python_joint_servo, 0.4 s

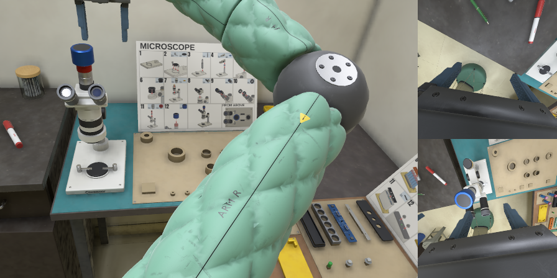R joints 112 35 -87 88 107 -104 43, 812 -137 415, 2 1 -100, 23 -97 -1, 70. L joints 91 53 -71 117 -81 106 -85, 672 239 254, 0 0 -100, 50 -87 0, 110. Torso joints 558. Camera 117 -381 680, 81 0 -59, 7 -99 10
right.servo_j([1.960, 0.606, -1.517, 1.537, 1.875, -1.821, 0.745])
right.gripper.move(0.070)
left.servo_j([1.582, 0.926, -1.247, 2.035, -1.422, 1.858, -1.491])
left.gripper.move(0.110)
torso.move(0.558)

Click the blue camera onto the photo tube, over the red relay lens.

right.servo_j([1.989, 0.753, -1.569, 1.615, 1.883, -1.812, 0.669])
left.servo_j([1.581, 0.926, -1.248, 2.034, -1.423, 1.857, -1.493])
